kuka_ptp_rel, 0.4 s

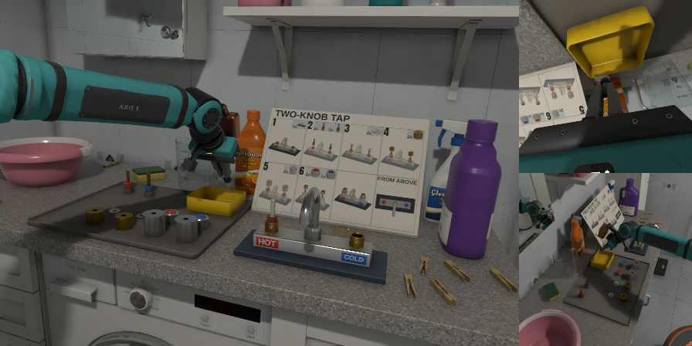R joints 14 3 95 16 44 -26, 818 -143 109, 64 4 -77, -7 100 0, 9. Camera -70 -622 381, 89 38 -26, 40 -91 4

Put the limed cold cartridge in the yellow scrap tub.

PTP_REL {A1 0.34, A2 0.34, A3 2.33, A4 2.77, A5 -2.36, A6 -3.98}
GRIP(0.3)
